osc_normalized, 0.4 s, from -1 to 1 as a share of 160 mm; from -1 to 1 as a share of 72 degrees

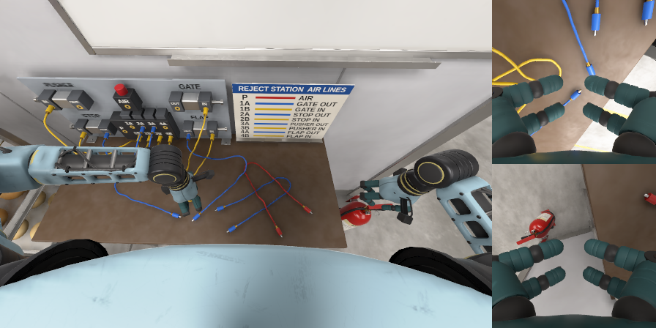R 288 -386 131, 0 0 -100, 29 96 0, 20, tips 19 -18 109, 19 18 109, -19 18 109, -19 -18 109. L 296 178 106, -1 0 -100, -93 -37 1, 20, tips 19 18 109, 19 -19 109, -19 -18 109, -19 18 109. Base. Head 1 62. Camera 117 1 676, 47 1 -88, 2 -100 0

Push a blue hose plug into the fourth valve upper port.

[0.000, 0.000, 0.000, 0.000, 0.000, 0.000, 0.64, 0.000, 0.000, 0.000, 0.000, 0.000, 0.000, 0.000, 0.000, 0.000, 0.000, 0.000, 0.000, -0.226, 0.050, -0.311, 0.001, -0.005, 0.254, 0.63, 0.000, 0.000, 0.000, 0.000, 0.000, 0.000, 0.000, 0.000, 0.000, 0.000, 0.000, 0.000, 0.000, 0.000, 0.000, 0.000, 0.000]
